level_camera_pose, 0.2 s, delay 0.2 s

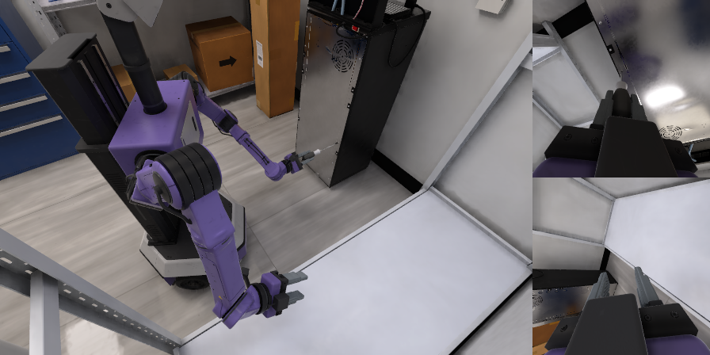R 73 730 232, 79 50 36, -18 74 -65, 47. L 194 917 928, 86 1 51, -42 -56 72, 29. Base. Camera 1312, -2 76 65, 100 3 0
R518682308579550536482574435047 L549729482586501551458444572029 B500500500

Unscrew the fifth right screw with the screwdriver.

L549729482586499551500400499020
